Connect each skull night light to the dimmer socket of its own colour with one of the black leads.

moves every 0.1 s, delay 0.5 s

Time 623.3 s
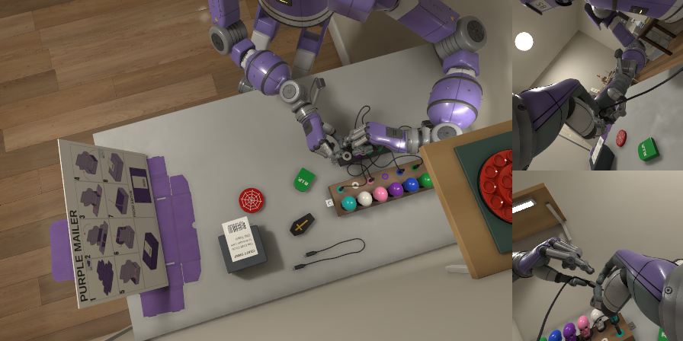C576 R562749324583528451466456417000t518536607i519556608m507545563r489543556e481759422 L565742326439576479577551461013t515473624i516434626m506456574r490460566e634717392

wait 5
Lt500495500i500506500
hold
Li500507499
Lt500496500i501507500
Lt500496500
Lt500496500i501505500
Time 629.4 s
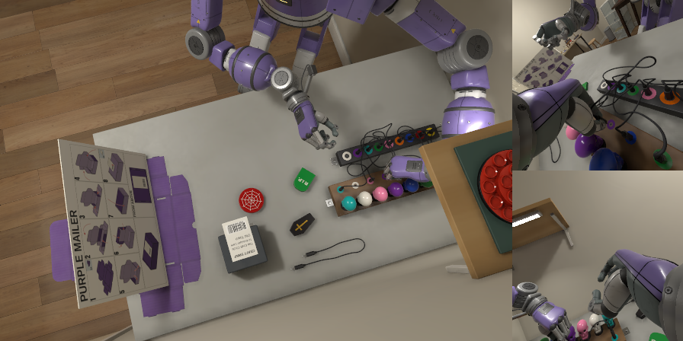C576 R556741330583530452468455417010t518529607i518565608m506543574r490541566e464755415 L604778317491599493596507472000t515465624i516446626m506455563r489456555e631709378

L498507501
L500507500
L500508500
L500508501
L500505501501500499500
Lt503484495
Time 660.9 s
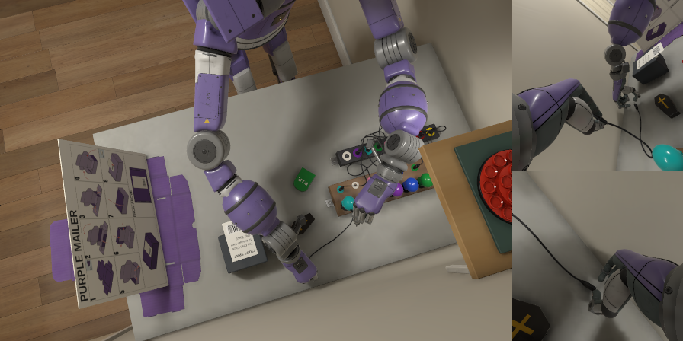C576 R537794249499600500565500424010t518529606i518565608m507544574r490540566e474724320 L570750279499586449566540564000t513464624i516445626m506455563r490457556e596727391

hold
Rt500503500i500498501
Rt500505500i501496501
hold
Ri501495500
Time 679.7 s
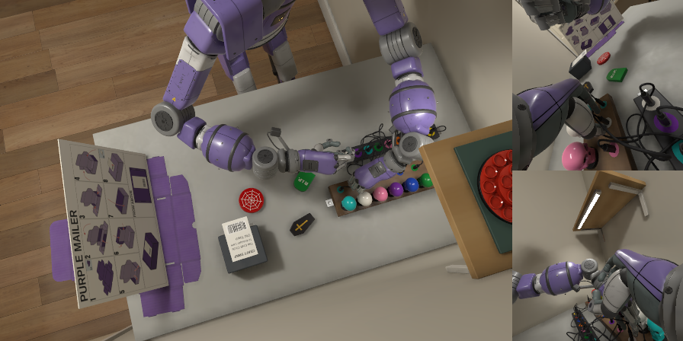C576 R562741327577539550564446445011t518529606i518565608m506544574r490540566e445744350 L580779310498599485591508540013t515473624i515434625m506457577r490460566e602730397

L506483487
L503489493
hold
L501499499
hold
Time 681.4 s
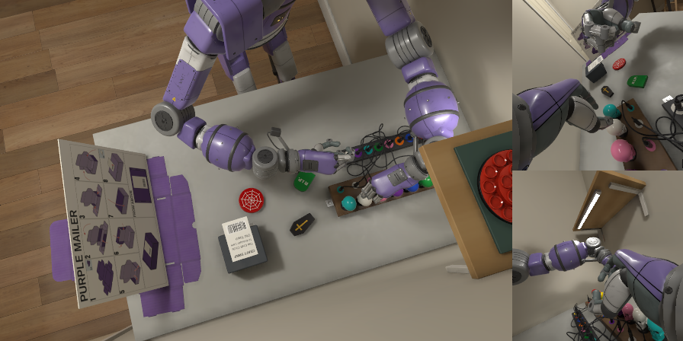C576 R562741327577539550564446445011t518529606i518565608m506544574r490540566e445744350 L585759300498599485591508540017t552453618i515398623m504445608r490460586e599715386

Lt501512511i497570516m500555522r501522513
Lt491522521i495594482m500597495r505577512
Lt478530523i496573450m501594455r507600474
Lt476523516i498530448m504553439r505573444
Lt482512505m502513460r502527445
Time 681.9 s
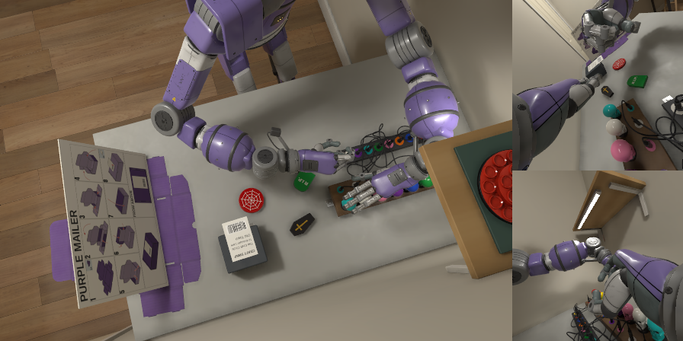C576 R562741327577539550564446445011t518529606i518565608m506544574r490540566e445744350 L585759300498599485591508540025t562400576i526364604m505354609r483360603e599715386

Lt493504500m499501489r501502473
Lt498504501m500500495
hold
L499503503500500501500t499503501m500499497
L498506508501499501500
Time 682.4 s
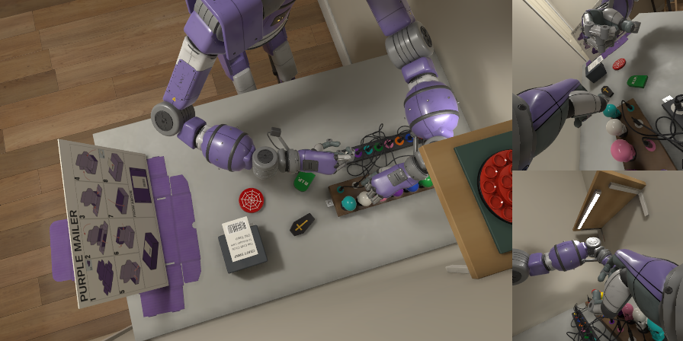C576 R562741327577539550564446445011t518529606i518565608m506544574r490540566e445744350 L585759300498599485591508540000t537431602i521458565m506460569r490463567e599715386

L496510518502498501500e514515519
L494513527503497502500
L492515535503496502500
L491516541503496502500
L490517543504496503500
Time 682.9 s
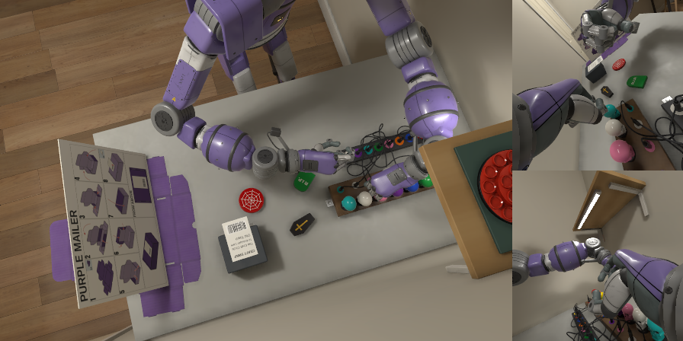C576 R561741327577539550564446445011t518529606i518565608m506544574r490540566e445744350 L584761302497599486591508541000t535434602i521458563m506460564r490463559e600717388

L490518542504496503500
L491524539504496503500
L492529533503497503500
L495532522502498502500
L498531510502499501500
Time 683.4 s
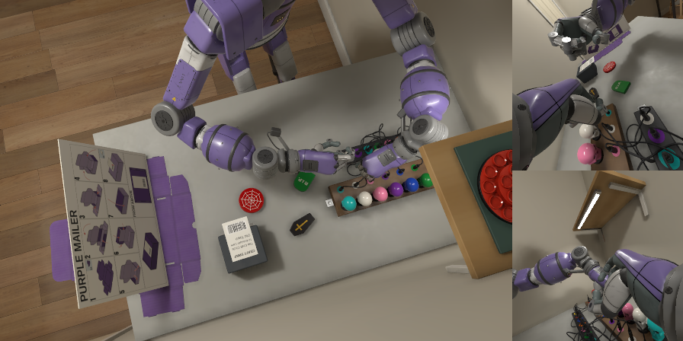C576 R562741327577539550564446445011t518529606i518565608m506544574r490540566e445744350 L580768321495599491588509548000t535435602i521458563m506460564r490463559e610730406

L499524503501499500500
L499516501
L500511501
L501511501
L500511500i500500501
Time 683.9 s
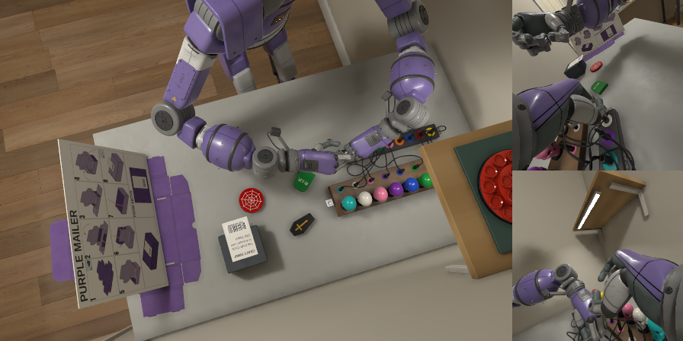C576 R562741327577539550564446445011t518529606i518565608m506544574r490540566e445744350 L577783335492600495585509553000t535435602i521458563m506460564r490463559e611739420

L500511500
L500512501
L500514502
L500516503
L499517504i500500502
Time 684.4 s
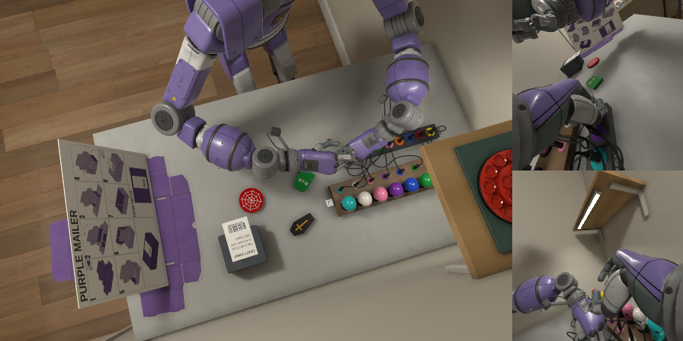C576 R562741327577539550564446445011t518529606i518565608m506544574r490540566e445744350 L577788335492600494584510553000t535435602i521458563m506460564r490463559e609741421

L499517504
hold
Lm499501500
L499515504i501500502
Lm498501500
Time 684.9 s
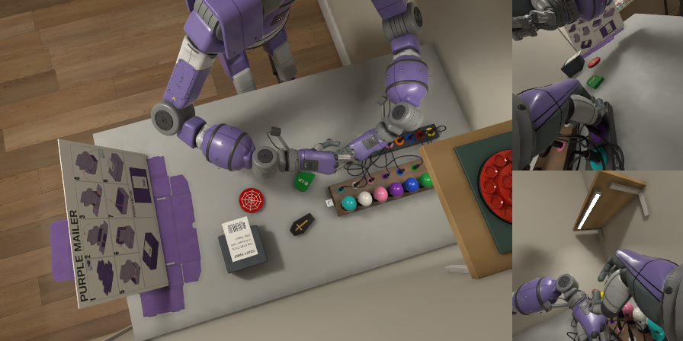C576 R561741327577539550564446445011t518529606i518565608m506544574r490540566e445744350 L577789335491599493584512553000t535435602i520458563m506459564r490463559e609741421

R499499499t499497500i499503499 L499511503
R494497499499500500500t499492500i499508499 L499500502502500499500
R487495500498500501500t497488502i498513500 L500487501500500500500
R475490501496500504500t497484509i498516509 L501471501e511490501
R463487502493500507500t498485514i498517517 L502458502500500500500e515485501
R455490503490500510500t502482515i500517515 L505454507503496500500m501500500e517483504
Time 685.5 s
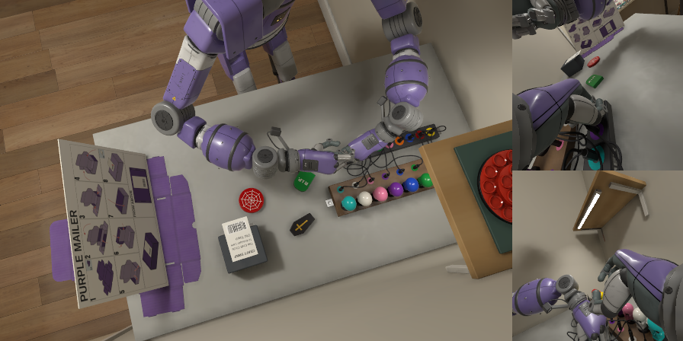C576 R561741327577539550564446445011t518529606i518565608m506544574r490540566e445744350 L577790335491599493584512553000t535435602i520459563m506460564r490463559e609742421

R451494504487500512500t503481509i501515508 L508450511505491500500i500500499
R452498505485499513500t502482503i501514501 L511450516507486500500
R454504505485499513500t499489500i500510499 L512453519508483501500
R457509504486499513500t498494499 L514455521508482501500
R459513503487499513500 L516457523509483501500
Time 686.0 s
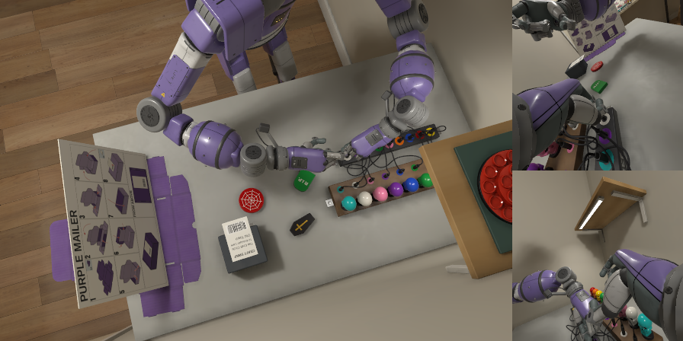C576 R549737327574549546567447448042t515509618i514588621m506544574r490540566e429732351 L578777336491599493583512554000t535435602i521458564m504460564r490463559e614737423

R461517502488500512500 L518458526509484501500
R462521502489500511500 L519457529508484501500
R463524503491500509500e493502534 L520458531507486501500
R465525502492500508500e495502532 L521459532506489500500
R469525501494500506500e497502528 L520462531505492500500
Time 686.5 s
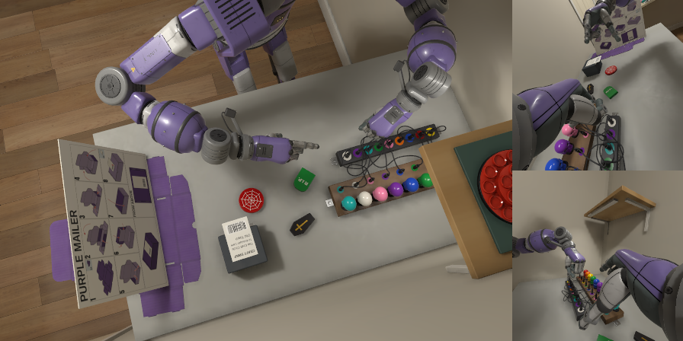C576 R524739329559574531579452462072t516488623i515605624m506544574r490540566e414718364 L584751346491600503565504576000t535435602i521458563m505460564r490463559e624727429

R474522501495500504500 L518467527504494500500
R483516501497500503500 L513478518502496501500
R490510501 L508487511
R495505500 L503494505501500500500
hold
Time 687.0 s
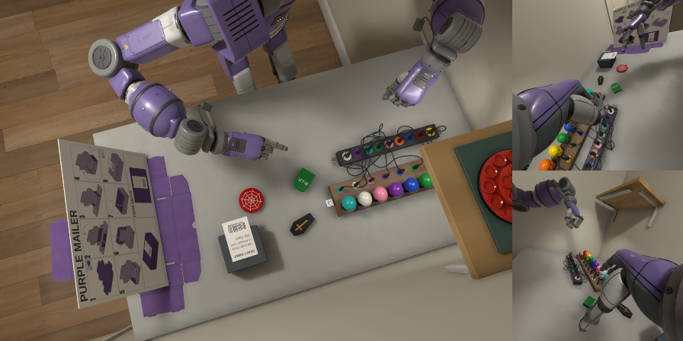C576 R504751330546588516587460470073t515487623i515606623m506544574r490540566e410719382 L595729362488599512544494590000t535435602i521458563m505460564r490463559e632714440

L500500500
hold
hold
hold
hold
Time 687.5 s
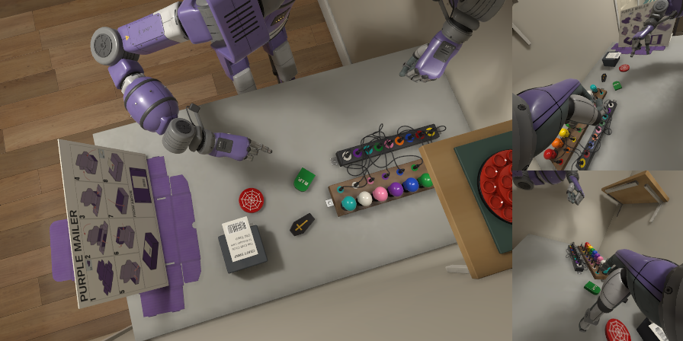C576 R497757330543589513588462471073t515487623i515606623m506544574r490540566e411720387 L600720370487598514539492592000t535435602i521458563m505460564r490463559e633710444

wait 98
Li500500501
Lt499507507i499505515m500501506r500500501
Lt496527520i500498543m500498527r500503517
Lt489553523i501467559m499470554r498488548
Lt483564514i504439547m499446553r497456561
Lt486551503i501439519m499438533r497431544
Lt490529497i498466500m499458509r499442516
Lt495512497i498486496m500480500
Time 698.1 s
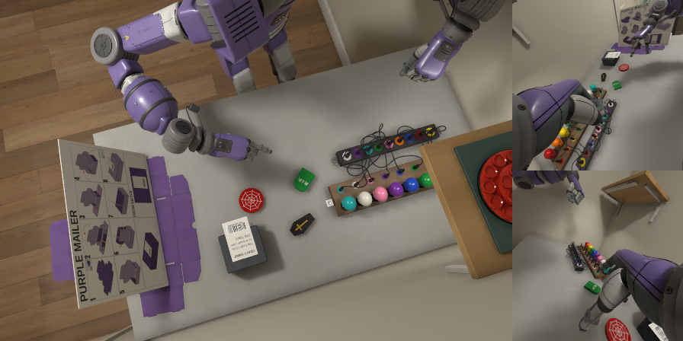C576 R497757330543589513588462471073t515487623i515606623m506544574r490540566e410720387 L600720370487598514539492592000t535439606i520462571m505461567r491463559e633710444

Lr500488498
Lr500495499
hold
hold
hold
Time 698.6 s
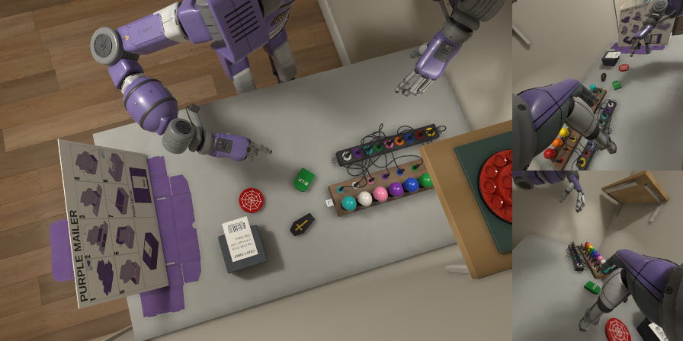C576 R497757330543589513588462471073t515487623i515606623m506544574r490540566e410720387 L600720370487598514539492592096t517509624i522399626m504398626r488400623e633710444

hold
B499498496
B497495487
B493490474
B490485462
B487481451
B484478442
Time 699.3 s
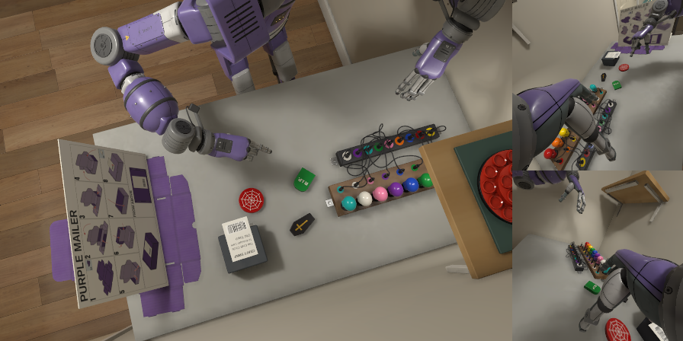C576 R497757330543590513588462471073t515487623i515606623m506544574r490540566e410720387 L599720369487598514540492591096t515512623i521397625m504394626r488393622e633710444

B481475433
B480473428
B479471424
B478471422
B478470421
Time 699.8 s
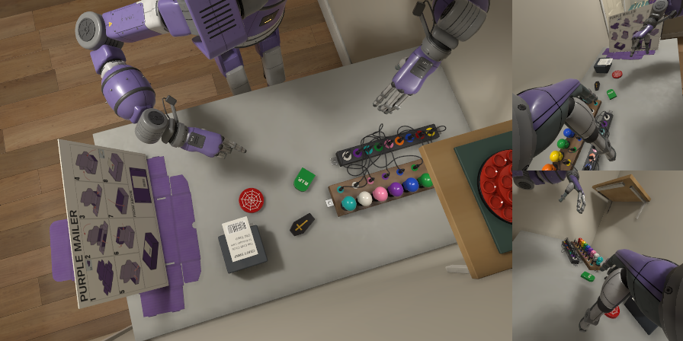C576 R472757334544590506583462458073t515487623i515606623m506544574r490540566e395720403 L580720357489598516553492584096t515512623i521397625m504394626r488393622e624710425

B479472424
B480473427
B482475434
B484478442
B487482453
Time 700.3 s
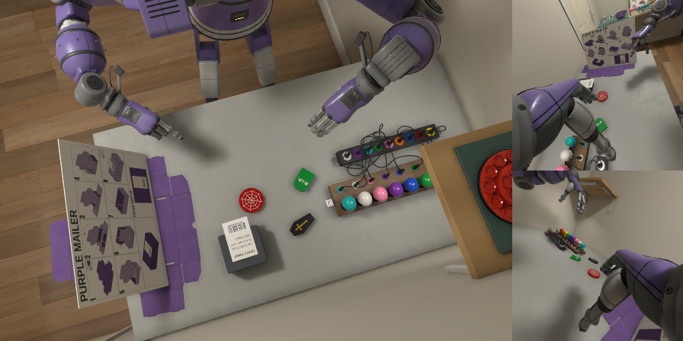C576 R429757350544589494568462437073t515487623i515606623m506544574r490540566e374720437 L538720342495598519574491566096t515512623i521397625m504394626r488393621e600710396

B491486464
B494491475
B497496488
B501497495
B506493493
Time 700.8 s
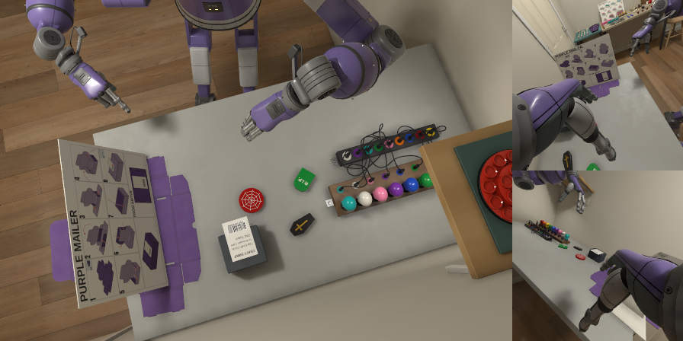C576 R397757372542589484551462423073t515487623i515606623m506544574r490540566e364720470 L502720339499598519588491548096t515512623i521397625m504394626r488393621e575710377

B511487485
B516480477
B520474470
B523470465
B525467461
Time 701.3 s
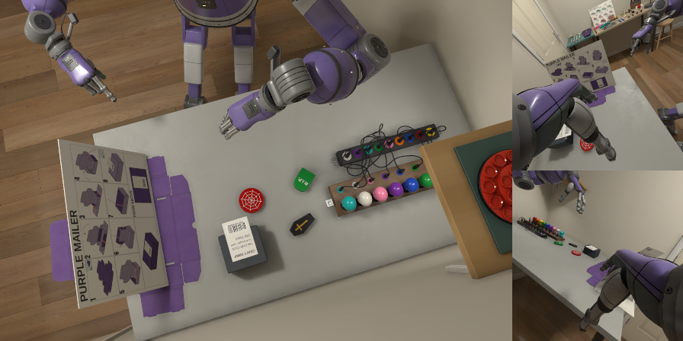C576 R391757377540590481547462420073t515487623i515606623m506544574r490540566e362720476 L494720339500598519590492543096t515512623i521397625m504394626r488393621e568710372

B527464458
B529462456
B529463456
B527465459
B525467461
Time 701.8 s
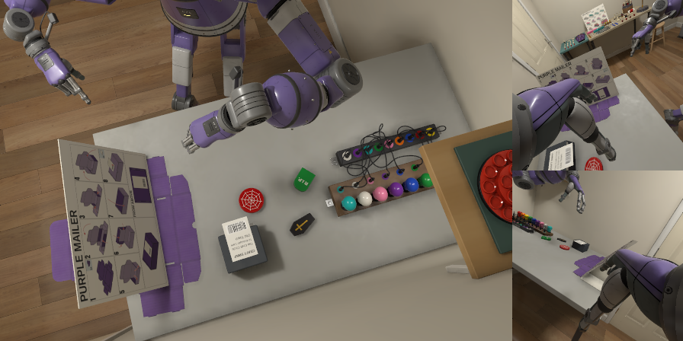C576 R369757376538590477538462416073t515487623i515606623m506544574r490540566e352720478 L467720327502598519594492532096t515512623i521397625m504394626r488393621e545710352

B522471466
B519476472
B515481478
B510488485
B505494492
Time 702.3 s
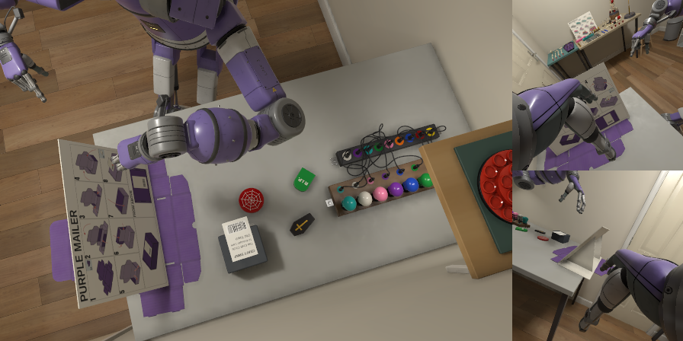C576 R339757380534589471524462411073t515487623i515606623m506544574r490540566e339720483 L428720315505598519598492517096t515512623i521397625m504394626r488393621e509710328

hold
hold
hold
hold
hold
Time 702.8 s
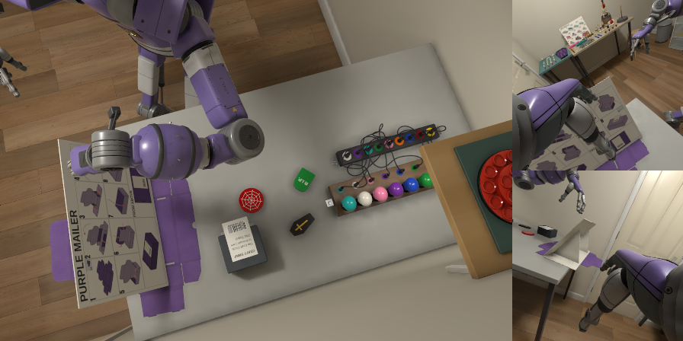C576 R325758383532589469517462409073t515487623i515606623m506544574r490540566e333720486 L409720312507598518599491510096t515512623i521397625m504394625r488393621e491710319

hold
hold
hold
hold
hold
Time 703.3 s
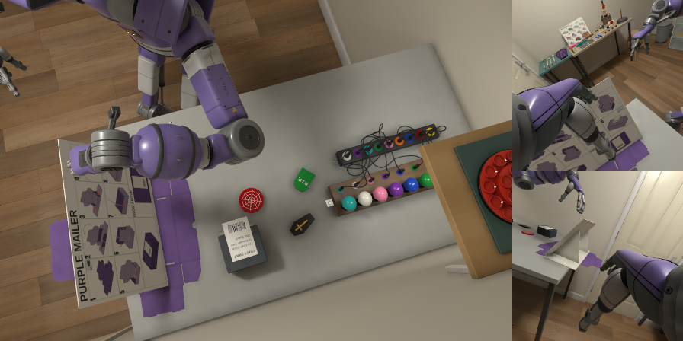C576 R326757383532589469518462409073t515487623i515606623m506544574r490540566e333720486 L410720313506598518599492510096t515512623i521397625m504394626r488393621e491710319

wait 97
L497498495t500497501i500503500m500503500r500504500
L492496490500500499500t500495501i500504500m500505500r500505500
L485494480499499498500t500496501i500502500r500505500
L478491471498499496500t500495501m500505500r500505500
L473490465498499494500t500494500m500505500r500505500
L469491462497498492500m500505500r500505500
L468494462496497490500t500496500i500492498m500505500r500505500
L469497463495497489500t500495500m500505500r500505500
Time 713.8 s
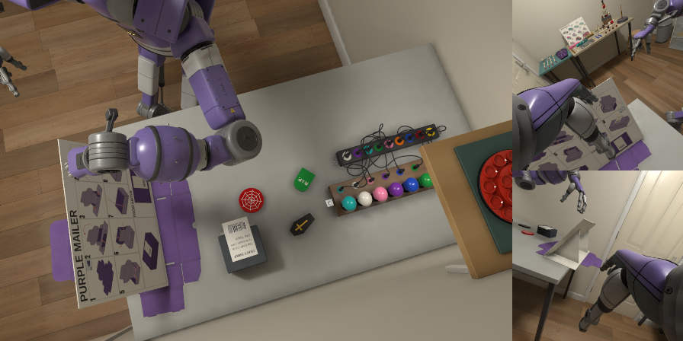C576 R326757383532589469518462409073t515487623i515606623m506544574r490540566e333720486 L407719310507598518599491510093t515509624i521404627m504398625r488397622e486709317

L471503464494496488500t500495500m500505500r500505500
L474510466494496487500t500495500m500505500r500505500
L487525473495497489500t500495500m500505500r500505500
L501538482497499494500t500495500m500505500r500505500
L513541492m500505500r500505500
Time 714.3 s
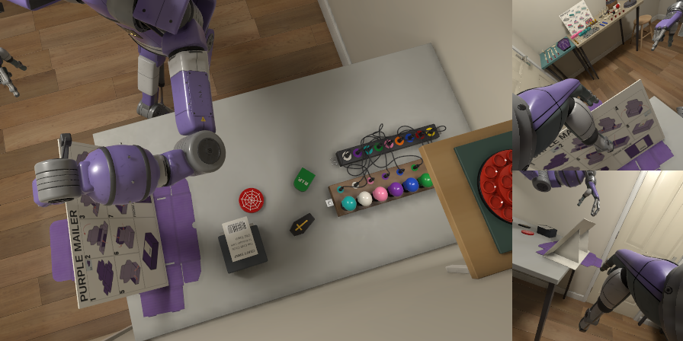C576 R326757383532590469518462409073t515487623i515606623m506544574r490540566e333720486 L393715291521597514596477514084t515502624i521401626m504405625r488405621e462699309

L517537499499500500500t500496500m500505500r500505500
L513526503t500496500m500505500r500505500
L508516503t500496500m500505500r500505500
L504507501t500496500m500505500r500505500
Lt500496500m500505500r500505500
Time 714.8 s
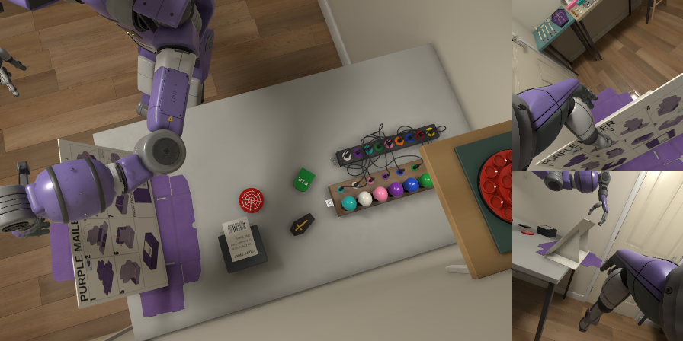C576 R326757383532589469518462409073t515487623i515606623m506544574r490540566e333720486 L386726277537593509590462520074t515494624i521397625m504413625r488413621e452699309

Lm500505500r500505500
Lt500497500m500505500r500505500
Lt500497500m500505500r500505500
Lt500497500m500505500r500505500
Lt500497500m500505500r500505500
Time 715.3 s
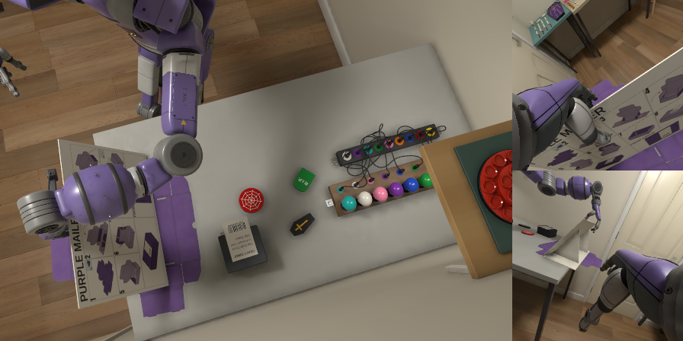C576 R326757383532589469518462409073t515487623i515606623m506544574r490540566e333720486 L392736277536593509590463521065t515488624i521397625m504420626r488420621e457705310

Lt500497500m500505500r500505500
Lt500497500m500505500r500505500
Lt500497500m500505500r500505500
Lt500497500m500505500r500505500
Lt500497500m500505500r500505500
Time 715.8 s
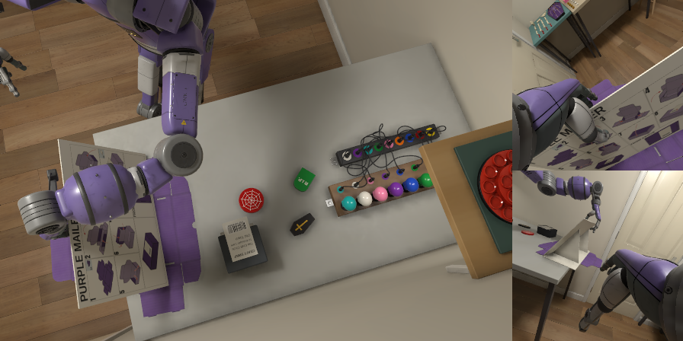C576 R326757383532589469518462409073t515487623i515606623m506544574r490540566e333720486 L392736277536593509590463521056t515484624i521397625m504428625r488428621e457705310

Lt500497500m500505500r500505500
Lt500496500m500505500r500505500
Lt500496500m500506500r500505500
Lt500496500m500506500r500505500
Lt500496500m500506500r500505500
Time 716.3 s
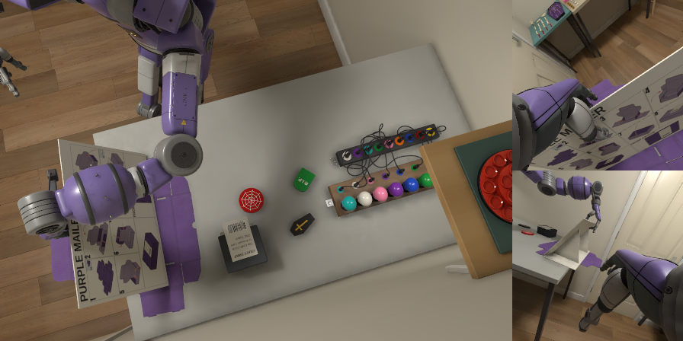C576 R326757383532589469518462409073t515487623i515606623m506544574r490540566e333720486 L392736277536593509590463521048t515479624i521397625m504436626r488436622e457705310

Lt500496500m500506500r500505500
Lt500496500r500505500
Lt500496500m500501499
Lt500496500
Lt500496500
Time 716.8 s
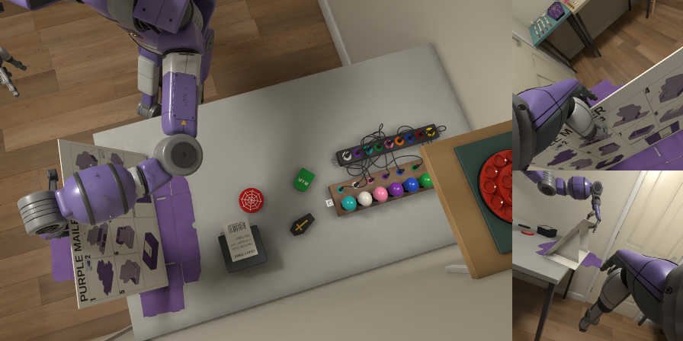C576 R326757383532589469518462409073t515487623i515606623m506544574r490540566e333720486 L392736277536593509590463521039t515474625i521397625m504444626r488443622e457705310

Lt499496500
Lt499496500
Lt500496500
Lt500496500
hold
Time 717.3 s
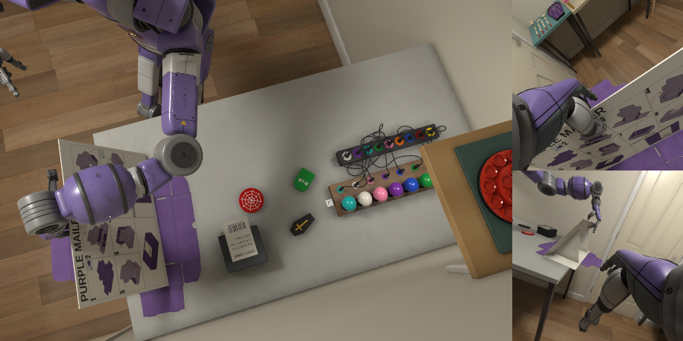C576 R326757383532589469518462409073t515487623i515606623m506544574r490540566e333720486 L392736277536593509590463521031t516468625i521397625m504448625r488448622e457705310

Lt501493497i500504501m500502499r500479499
Lt502486494i500508502m500504498
Lt502482492i500511503m500506497
hold
Lt501487495m500508496r500501500
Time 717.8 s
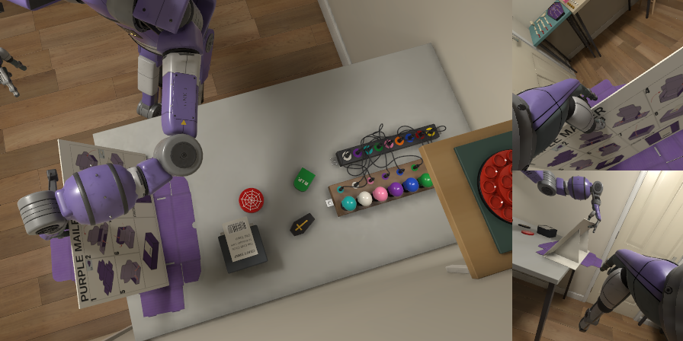C576 R326757383532589469518462409073t515487623i515606623m506544574r490540566e333720486 L392736277536593509590463521027t515464625i521397625m504447625r488448622e457705310

hold
Lm501509496
hold
Lr500499500
hold
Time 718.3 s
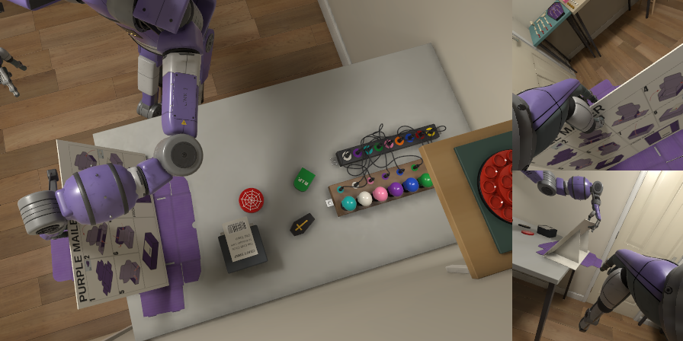C576 R326757383532589469518462409073t515487623i515606623m506544574r490540566e333720486 L392736277536593509590463521017t515459623i521408628m504446626r488428621e457705310

Lt501489496m500510495
hold
hold
hold
hold
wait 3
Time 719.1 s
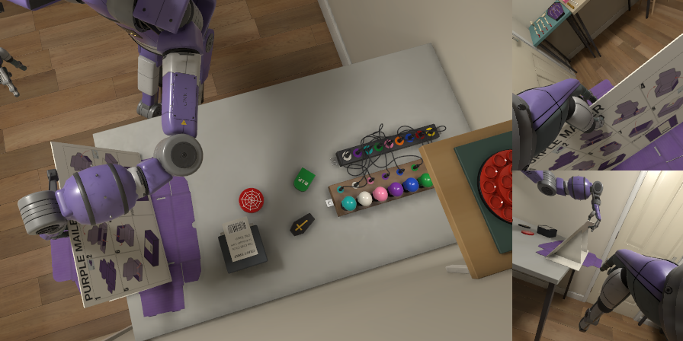C576 R326757383532589469518462409073t515487623i515606623m506544574r490540566e333720486 L392736277536593509590463521016t515459623i521409628m503446625r488428621e457705310

hold
hold
Lt500489496m502511494r500501500
hold
hold
hold
hold
Lr500499500
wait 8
Lt500490496r500501500
L500500501
L503499501
L507496502499499501500e511497500
L513492503499499504500
L517489504498500507500m500512493r500499500
L520488505498500511500t500491497
L519484505497500513500t500492497
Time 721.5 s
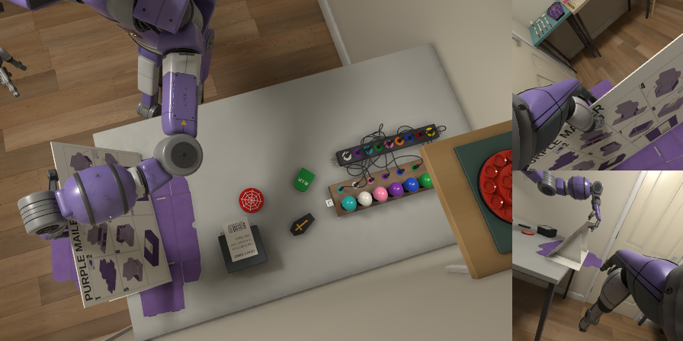C576 R326757383532589469518462409073t515487623i515606623m506544574r490540566e333720486 L392736277536593509590463521016t515459623i521409628m505447625r488429621e458705310

L517479504497499511500
L514476504498497507500t499494498r500501500
L510478502500492504500t497494498i500501500
L505483501500486501500m501507496
L503487501500483500500t499488495m500502500
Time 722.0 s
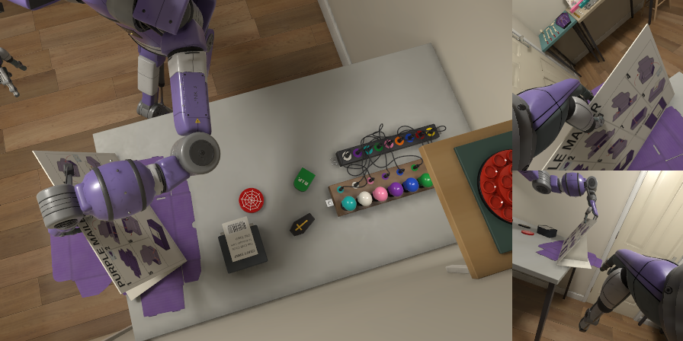C576 R326757383532589469518462409073t515487623i515606623m506544574r490540566e333720486 L399732279524597506594475522013t516457622i521409628m504448624r488429621e473706312

L502489502500482500500
L502489502500482500500r500501500
L501490502500482500500t498492496i500502500m501507497r500502500
L501490503500482500500t498494497m501509495
L501490503500482499500m501511494
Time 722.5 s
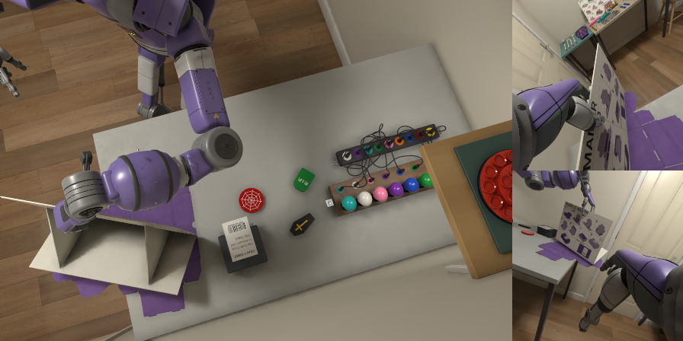C576 R326757383532589469518462409073t515487623i515606623m506544574r490540566e333720486 L404722280514599506592485537010t518456622i520410628m505452623r488429621e480704313

L501490504500482499500r500499500
L501490504500482500500t497494497
L500490506500482500500e497492497
L500489507500482500500m502507496r500501500e498487497
L500490509500485500500t498492496m501503498e500484498
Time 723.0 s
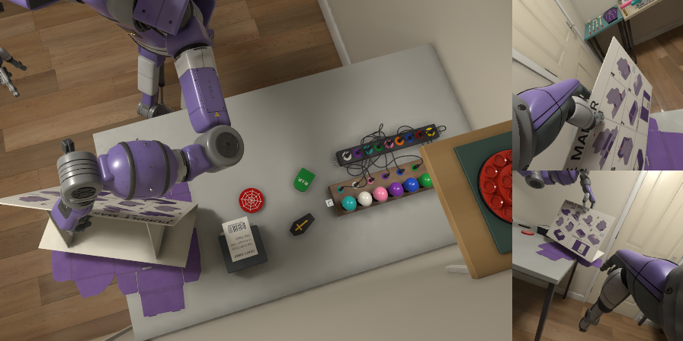C576 R326757383532589469518462409073t515487623i515606623m506544574r490540566e333720486 L405716282511599510575485565007t519451621i520411628m504448625r488431621e479702313

L500490509500488500500e502483499
L500493507500492499500r500499500e501486499
L500495505500495500500m501506498e501490499
L500497503500498500500t498494497m501507497e502495500
Lr500501500
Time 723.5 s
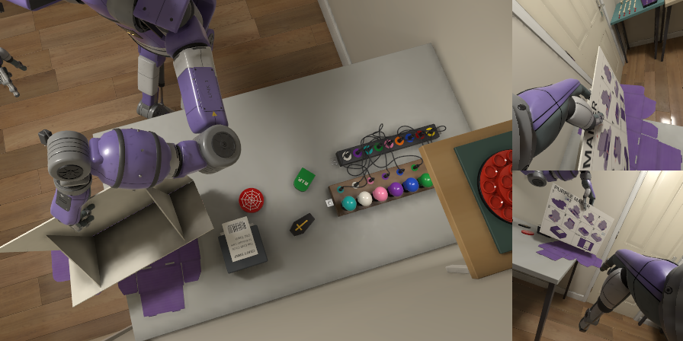C576 R326757383532589469518462409073t515487623i515606623m506544574r490540566e333720486 L405711285507599514549485586005t519451621i520411628m504451624r488431621e478696311

Lm501508495
hold
Lt497494497r500499500
hold
Lm501506497
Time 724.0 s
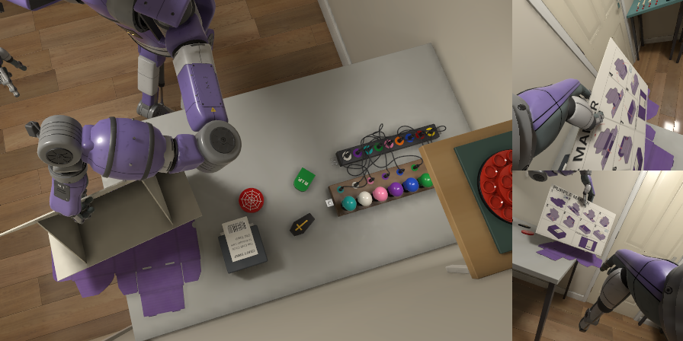C576 R326757383532589469518462409073t515487623i515606623m506544574r490540566e333720486 L405709288506599514539485591006t520450620i520411628m503449626r488430621e479692311

Lr500501500
hold
hold
Lm501507496r500499500
Lm501508496
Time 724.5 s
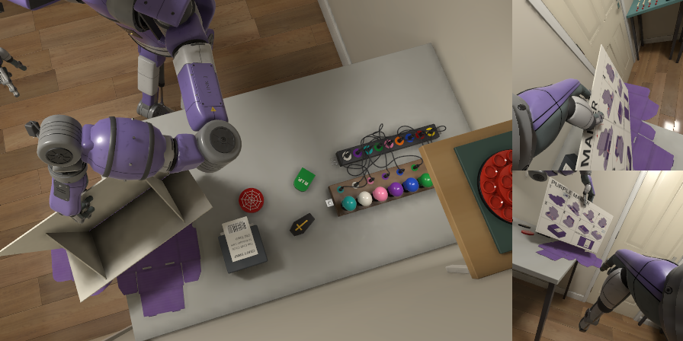C576 R326757383532589469518462409073t515487623i515606623m506544574r490540566e333720486 L405709288506599514540484591005t520450620i520411628m504450624r488430621e479692311

hold
Lr500501500
hold
hold
hold
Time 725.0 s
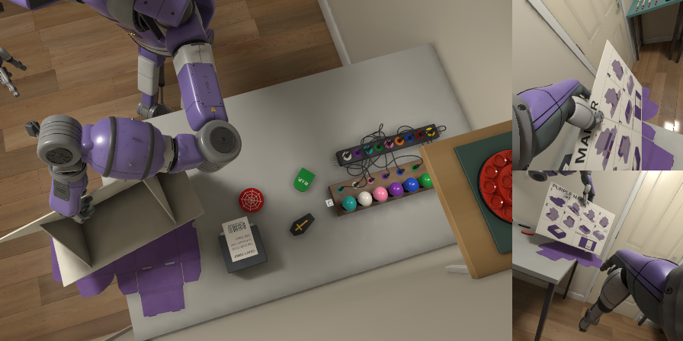C576 R326757383532589469518462409073t515487623i515606623m506544574r490540566e333720486 L405709288506599514540484590005t520450620i520411628m504449625r488431621e479692311

Lt497495498r500499500
hold
hold
hold
hold
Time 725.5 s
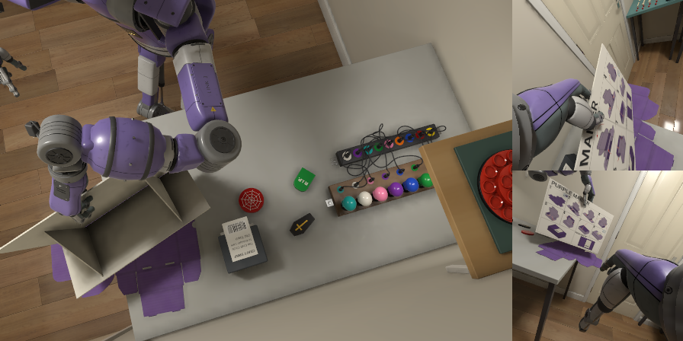C576 R326757383532589469518462409073t515487623i515606623m506544574r490540566e333720486 L405709288506599514540484590005t520450620i520411628m504450625r488431621e479692311

Lm501508495r500501500
hold
hold
Lt496494497
Lr500499500
